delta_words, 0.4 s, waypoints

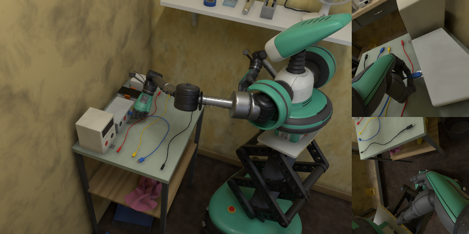R 424 978 1253, 7 24 -97, -62 77 15, 96, tips 15 -12 123, 21 106 124, 4 106 125, -13 107 122, -28 104 102. L -136 1069 1145, -25 97 5, 23 1 97, 0, tips 18 -39 104, 19 -50 106, 6 -44 68, -9 -40 60, -21 -39 54. Base. Camera 1901, 4 68 73, 100 -6 0

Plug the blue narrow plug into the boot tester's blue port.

R right 0 tipaway 0 L left 8 away 4 open 1t501493497i502508496m500500496r500499498l500499498 B500500500
